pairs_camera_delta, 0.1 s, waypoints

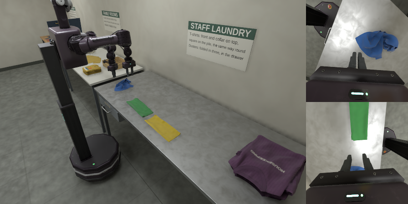R -206 -247 1570, 4 85 53, -80 34 -49, 34. L -395 -265 1778, 4 84 54, 44 -50 75, 5. Base. Camera 1693, -4 -84 -54

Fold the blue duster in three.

R: position x=+2 y=+2 z=-1 rotation rx=+0.3 ry=+0.1 rz=+0.3 | L: position x=+1 y=+1 z=-1 rotation rx=-0.1 ry=+0.1 rz=+0.3 grip=+2 | base forward=+0 left=+18 turn_left=+0.0
